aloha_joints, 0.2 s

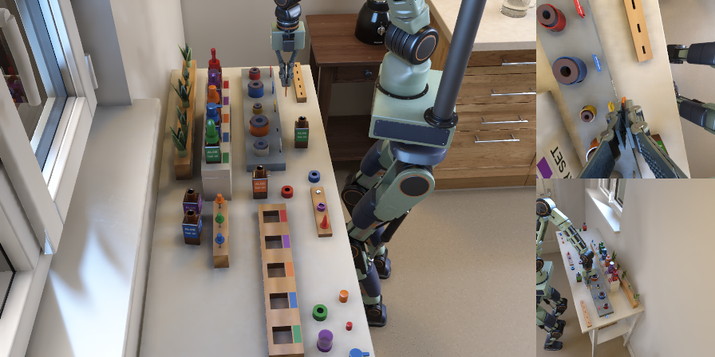R joints -48 21 -57 131 27 40 44, 375 -22 131, 0 -1 -100, -96 -29 0, 2. Torso joints 403. Base. Camera 106 1361 1067, 16 -70 -69, -97 -23 0
[-0.831, 0.365, -0.996, 2.289, 0.469, 0.705, 0.771, 0.01, 0.403, 0.000, 0.000, 0.000]

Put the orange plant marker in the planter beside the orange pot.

[-0.956, 0.363, -0.976, 2.291, 0.475, 0.700, 0.909, 0.00, 0.403, 0.000, 0.000, 0.000]
